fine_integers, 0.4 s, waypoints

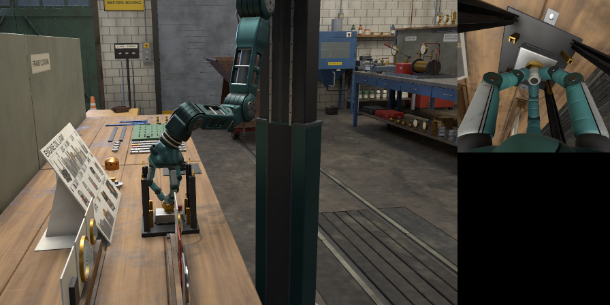R 487 1 90, 0 0 -100, -65 76 0, 17, tips 0 -16 152, 15 9 152, -15 9 152. Base. Camera 1306 969 517, -73 -65 -23, -66 75 -1
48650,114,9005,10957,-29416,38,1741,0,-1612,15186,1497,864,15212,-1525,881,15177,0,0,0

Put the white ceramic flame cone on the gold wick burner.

48631,113,8784,10964,-29432,44,248,0,-429,14633,-66,-14,14351,-30,41,14371,-7,0,1
